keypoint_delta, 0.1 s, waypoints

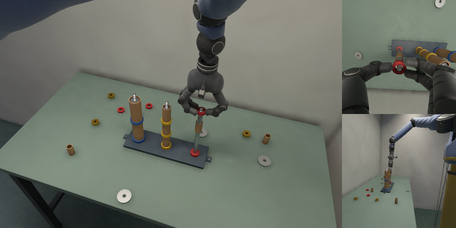R 115 604 611, 1 100 -1, -95 1 31, 25, tips 0 -26 158, 15 20 160, -15 23 160. Base. Camera 859, 2 71 71, 100 -2 0

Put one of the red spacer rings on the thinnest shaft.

R502521498482501508509500500t500504499i500497499m500496499 B500500500
